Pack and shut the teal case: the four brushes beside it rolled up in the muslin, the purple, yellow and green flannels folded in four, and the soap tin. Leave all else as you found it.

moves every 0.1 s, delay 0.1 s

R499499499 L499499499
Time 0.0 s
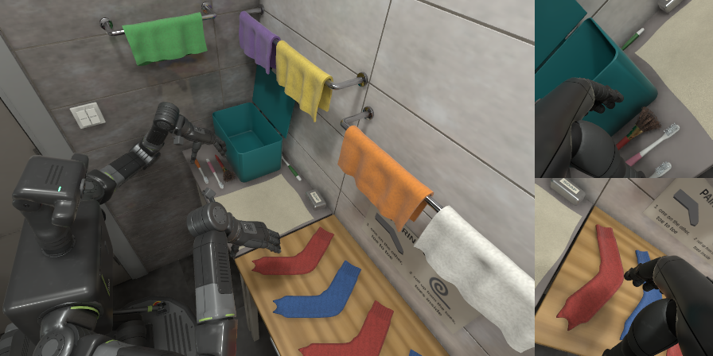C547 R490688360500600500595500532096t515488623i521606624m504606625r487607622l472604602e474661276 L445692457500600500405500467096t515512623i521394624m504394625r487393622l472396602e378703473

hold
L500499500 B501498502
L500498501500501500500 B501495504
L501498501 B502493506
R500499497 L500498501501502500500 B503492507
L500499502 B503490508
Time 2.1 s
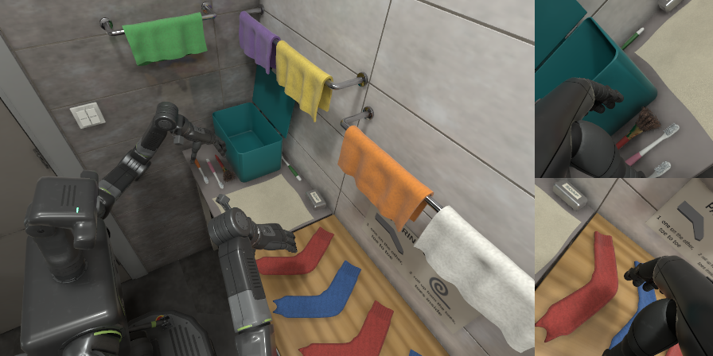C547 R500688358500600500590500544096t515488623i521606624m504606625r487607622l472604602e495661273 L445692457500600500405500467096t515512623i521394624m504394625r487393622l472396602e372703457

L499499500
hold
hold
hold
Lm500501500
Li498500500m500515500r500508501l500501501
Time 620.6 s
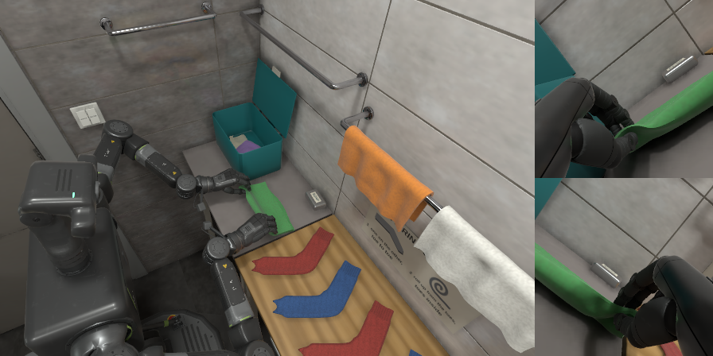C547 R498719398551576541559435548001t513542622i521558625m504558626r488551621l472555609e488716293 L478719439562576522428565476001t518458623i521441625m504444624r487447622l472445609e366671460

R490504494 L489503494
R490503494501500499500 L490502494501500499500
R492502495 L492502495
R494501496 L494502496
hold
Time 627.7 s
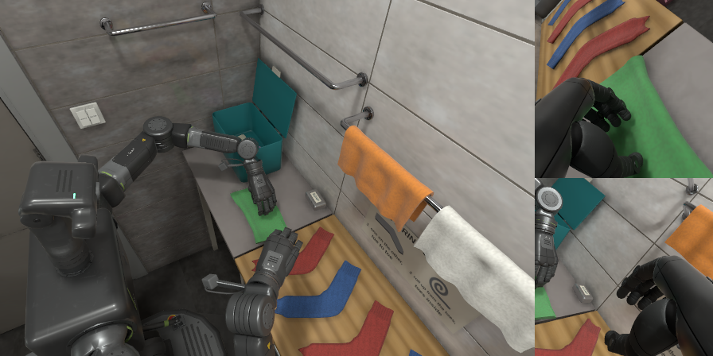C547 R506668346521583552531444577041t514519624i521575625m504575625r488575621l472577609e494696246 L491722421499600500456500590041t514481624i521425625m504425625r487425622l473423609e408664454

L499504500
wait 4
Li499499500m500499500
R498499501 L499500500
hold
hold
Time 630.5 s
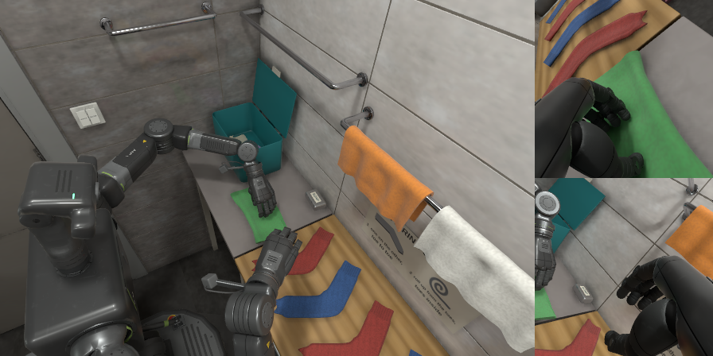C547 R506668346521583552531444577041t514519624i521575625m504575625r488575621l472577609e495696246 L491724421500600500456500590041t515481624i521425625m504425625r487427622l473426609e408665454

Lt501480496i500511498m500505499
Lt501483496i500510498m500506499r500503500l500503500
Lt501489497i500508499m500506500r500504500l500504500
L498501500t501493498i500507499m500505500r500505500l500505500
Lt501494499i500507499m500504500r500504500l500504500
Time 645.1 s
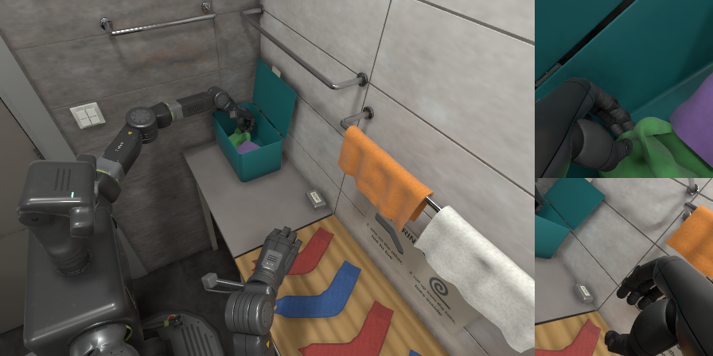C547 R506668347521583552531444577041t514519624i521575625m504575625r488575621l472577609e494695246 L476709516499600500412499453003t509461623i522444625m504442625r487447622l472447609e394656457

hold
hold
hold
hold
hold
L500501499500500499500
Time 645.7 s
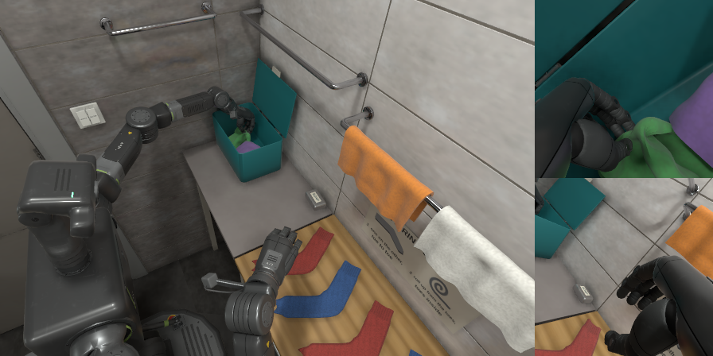C547 R506668347521583552531444577041t514519624i521575625m504575625r488575621l472577609e494695246 L476709516499600500412499453003t509461623i522444625m504442625r487447622l472447609e394656457

L501504500501499498500
L501505501
L500505500501500499500
L500502499
L499500499500500499500
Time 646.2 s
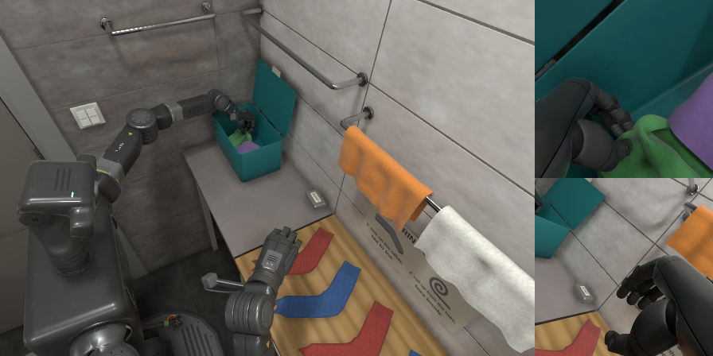C547 R506668347521583552531444577041t514519624i521575625m504575625r488575621l472577609e494695246 L477712517501600501412502452003t509461623i522444625m504442625r487447622l472447609e394658458

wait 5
Lt508484495i499509497
Lt507487496i499507498m500505498
Lt507489497i499507498
Lt507492498i499505498m500503498r500499500l500498500
Lt506499500i499500499m500501499r500495500l500495500
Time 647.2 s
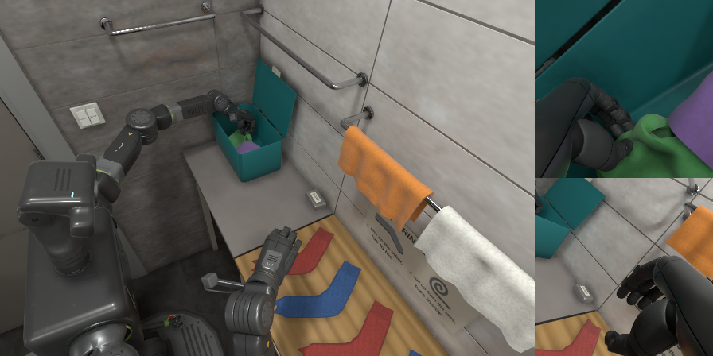C547 R506668347521583552531444577041t514519624i521575625m504575625r488575621l472577609e494695246 L477712517502600501412502452004t509462623i521444625m504442626r487447622l472446609e393658458

Lt506503501i500497500m500499500r500493500l500494500
Lt505504501l500494500
Lt504503500
Lt503503500i500498500m500498500r500497500l500496500
Lt502504500i500497500m500497500r500497500l500496500
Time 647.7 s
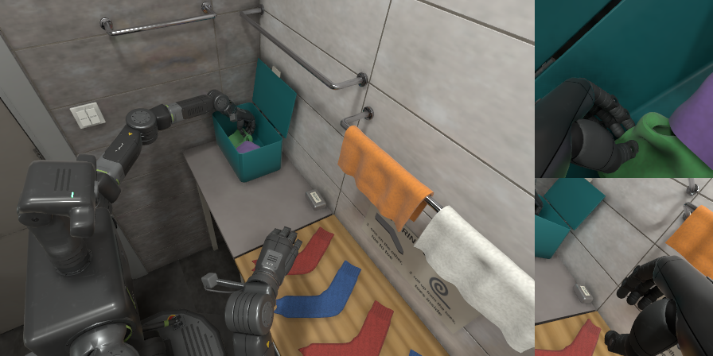C547 R506668347521583552531444577041t514519624i521575625m504575625r488575621l472577609e494695246 L477712517502600501412502452012t516467624i521440626m504440625r487440622l472438609e393658458

L499497498
Lt499501500i500499500l500499500
Lt499502500i500498500m500497500r500497500l500497500
hold
Lt499501500l500498500
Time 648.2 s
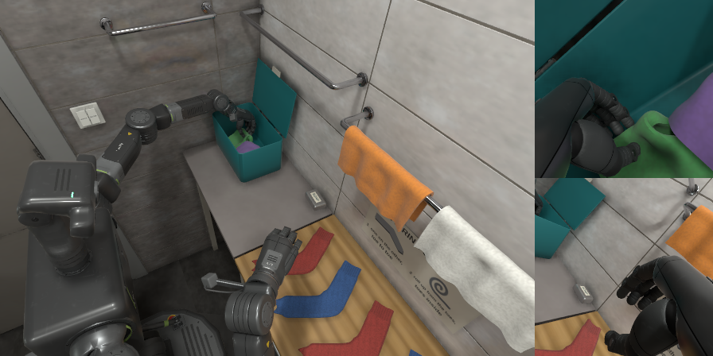C547 R506668347521583552531444577041t514519624i521575625m504575625r488575621l472577609e494695246 L477711517502600501412502452019t516471624i521437626m504436625r487436622l472433609e393658458

hold
Lt499502500i500497500m500498500r500498500l500498500
Lt500503500r500497500l500497500
L499496499t500502500l500498500
L499492499500500501500t500502500i500498500m500498500r500498500l500498500
L500486499500500502500
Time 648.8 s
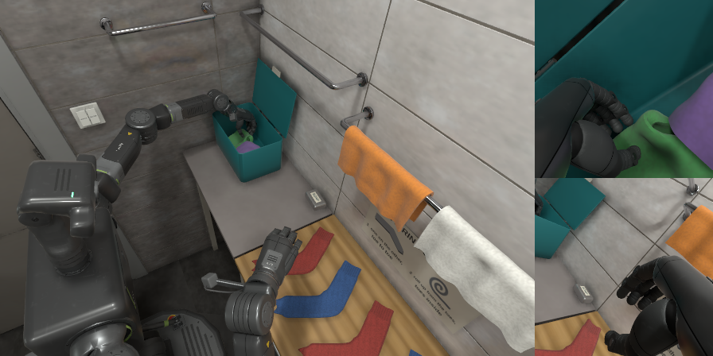C547 R506668347521583552531444577041t514519624i521575625m504575625r488575621l472577609e494695246 L477711517502600501412502452025t515473624i521433626m504433625r487432622l473430609e393657458

L501482499499500502500
L500479499499500502500
L498476499498500503500
L497473498498500504500
L494471497498500505500
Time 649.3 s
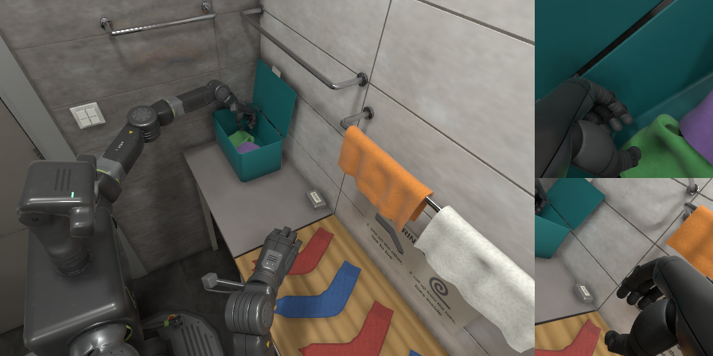C547 R506668347521583552531444577041t514519624i521575625m504575625r488575621l472577609e494695246 L476700517497600498412496452027t515474624i521432626m504432626r487432622l473429609e398653456

L491468496497500506500
L489467495497500506500
L488467494497500506500
L485467494497500506500
L485469493497500505500
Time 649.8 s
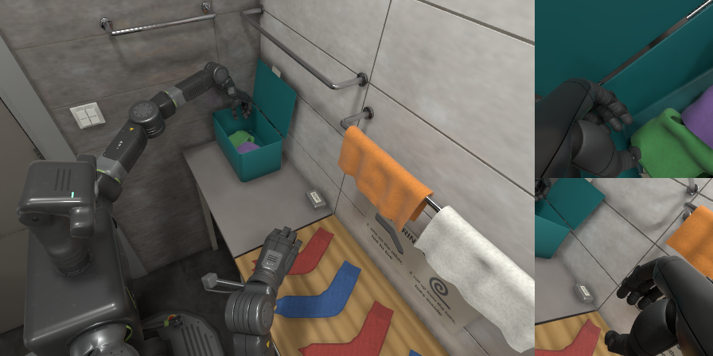C547 R506668347521583552531444577041t514519624i521575625m504575625r488575621l472577609e494695246 L471685515487599493413485453027t515474624i521432626m504432626r487432622l473429609e403646453

L487474494498500504500
L490481494498500504500
L494489496
hold
hold
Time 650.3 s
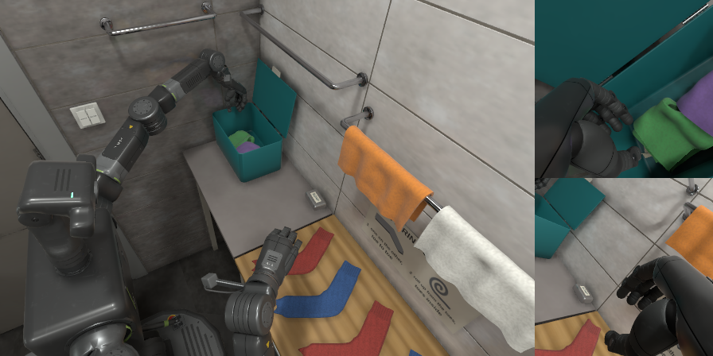C547 R506668347521583552531444577041t514519624i521575625m504575625r488575621l472577609e494695246 L466677513482598490414479453027t515474624i521432626m504432626r487432622l473429609e405643451

hold
L503497490501503499500t500502500i500499500m500499500r500499500l500499500e489495503
L507496480502507498500t500503500i500498500m500498500r500498500l500498500
L511494468503510497500t500504500i500497500m500497500r500496500l500497500
L515492460504513496500t500502500r500498500
L517492455504514496500t500504500i500496500m500496500r500496500l500496500
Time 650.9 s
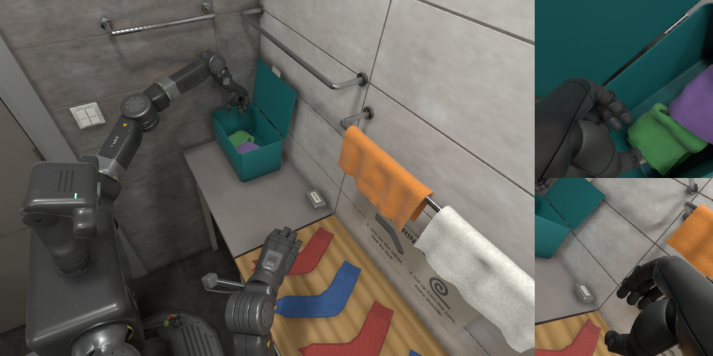C547 R506668347521583552531444577041t514519624i521575625m504575625r488575621l472577609e495696246 L470676504484599495409483462033t515477624i521430626m504430626r487429622l473427609e394640454

L519492454503515496500t500502500i500498500m500498500r500498500l500498500e484496501
L519492455503515496500t500505500i500495500m500495500r500495500l500495500e490495500
L518493456504515496500t500502500i500498500m500498500r500498500l500498500e492497500
L518495459504515496500t501505500i499495500m500495500r500495500l500495500e496500500
L518498462503516496500t501502500i499499500m500499500r500499500l500498500e501501500
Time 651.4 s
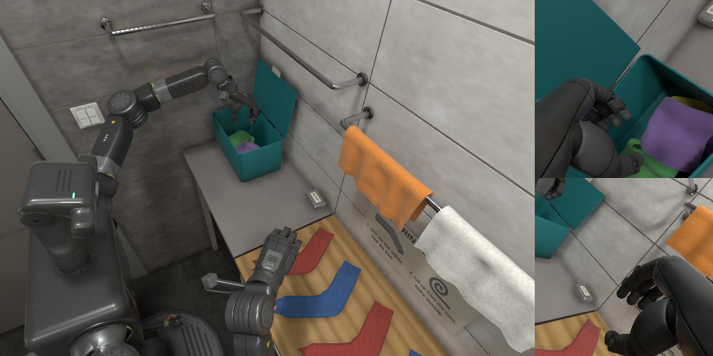C547 R506668347521583552531444577041t514519624i521575625m504575625r488575621l472577609e495696246 L480673483491599506401492486042t514481624i521425626m504425626r487424622l473422609e388639454

L518501465503517496500t500506500i500494500m500494500r500494500l500494500e505501500
L518502467504517497500t500502500i500498500m501498500r500498500l500499500
L518503468504517497500t500506500i500494500m501494500r501494500l500496500
L518503468504517497500t500502500i500499500m500499500r501499500l500499500
L518503468504517497500t500507500i500494500m500494500r500494500l500496500
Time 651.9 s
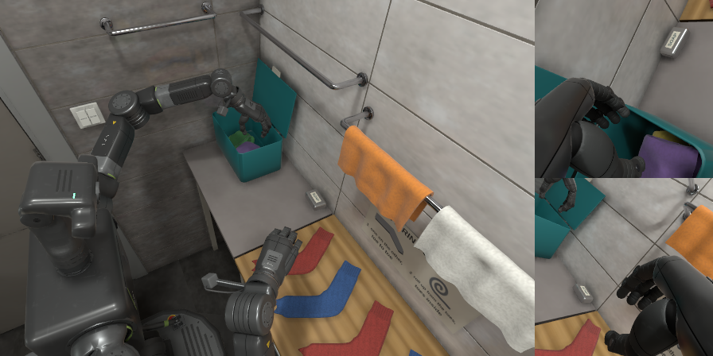C547 R506668347521583552531444577041t514519624i521575625m504575625r488575621l472577609e495696246 L489674466499599514401497515054t515488624i521418626m504418626r488418622l473416609e391640454

L518503468504517497500t500502500i500498500m500498500r500498500e514499497
L518503469504517497500t500506500i500494500m500494500r500494500l500494499
L518503468504518497500t500502500i500498500m500498500r500498500l500497500
L517504469504517497500t500507500i500494500m500494500r500494500l500496499
L518505471504517497500t500503500i500498500m500498500r500498500
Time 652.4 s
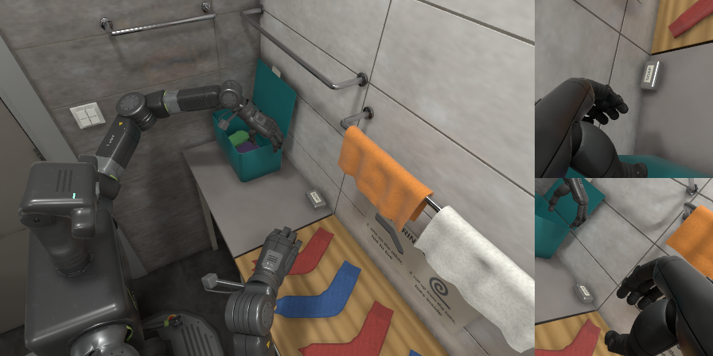C547 R506668346521583552531444577041t514519624i521575625m504575625r488575621l472577609e495696246 L499676451509598520410499544065t515493624i521413626m504413626r488412622l473410609e399640453

L520510474504517497500t500507500i500493500m500493500r500493499l500495498
L522515478503516496500t500503500i500497500m500497500r500497499l499496498
L523518481503516495500t500506500i500493500m500493500r500493500l499493497e521510495
L524521483503516495500t500503500i500497500m500497500r500497500
L524521485504516495500t500506500i500494500m500494500r500494500l499493497
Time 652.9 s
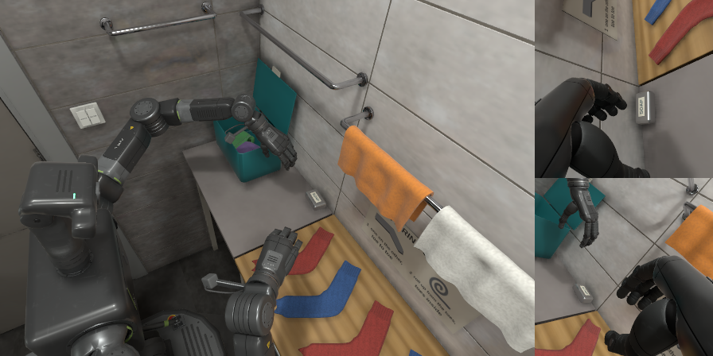C547 R506668346521583552531444577041t514519624i521575625m504575625r488575621l472577609e495696246 L511683439522595522426501568082t515501624i521404626m504405626r488404622l473407608e409645450

L525522485504516495500t500503500i500497500r500497500
L525522484504516495500t500506499i500495499m500494499r500494500l499493497
L524522484503516495500t500503500
L524522485503516495500t500505499i500495499m500495500r500495500l500495497
L524522486504516495500t500501500i500499500m500499500r500499500l500498499
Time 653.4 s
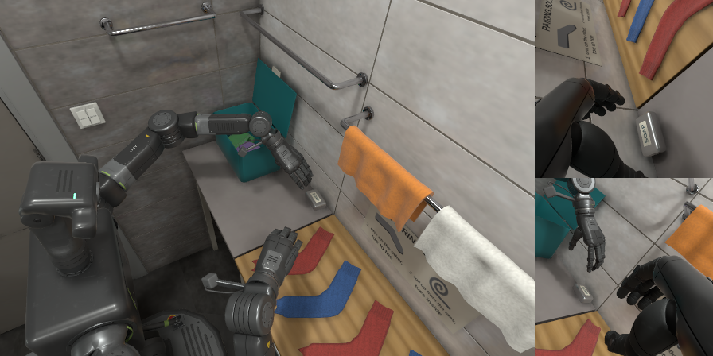C547 R506668346521583552531444577041t514519624i521575625m504575625r488575621l472577609e495696246 L524695431535592519448502586096t515509624i521398625m504398625r487397622l472399604e422655445

L521521490503512496500t501503499i500497499m500497500r500497500l500497498
L517521494502508498500
L512520499501504499500
L510520502t500501500m500499500e512510489
L509519504
